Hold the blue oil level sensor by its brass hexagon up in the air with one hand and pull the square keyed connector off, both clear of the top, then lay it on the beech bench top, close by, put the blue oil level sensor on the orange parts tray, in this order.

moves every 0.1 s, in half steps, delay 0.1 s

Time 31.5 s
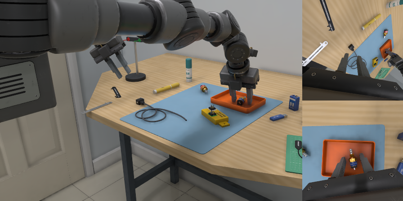C522 R573611507520593531584500446042e517532439 L476587524547588495587453486027e399533566

R500474496
R498446494
R494416492
R492400490
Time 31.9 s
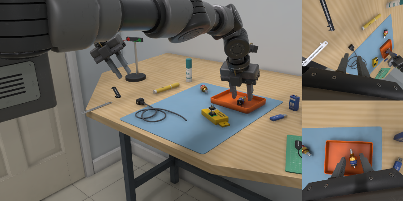C522 R574606506520593532584500446042e521526436 L476587524547588495587453486027e399533566

R494406490
R494430492
R498462496
hold
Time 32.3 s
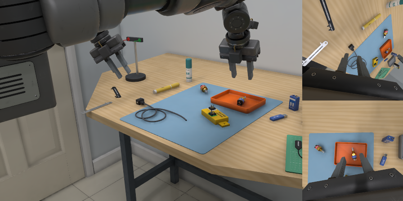C522 R572587504520593532584500446042e529511429 L476587524547588495587453486027e399533566

R500500500
hold
hold
hold
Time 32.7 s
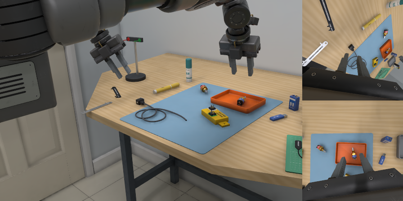C522 R572586504520593532584500446042e529510429 L476587524547588495587453486027e399533566

hold
hold
hold
hold
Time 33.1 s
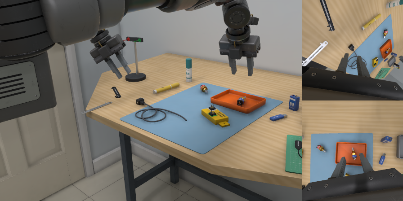C522 R572585504520593532584500446042e529510429 L476587524547588495587453486027e399533566

hold
hold
hold
hold
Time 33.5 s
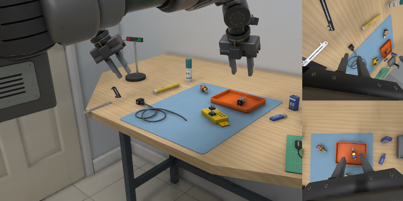C522 R572585504520593532584500446042e529510429 L476587524547588495587453486027e399533566

done
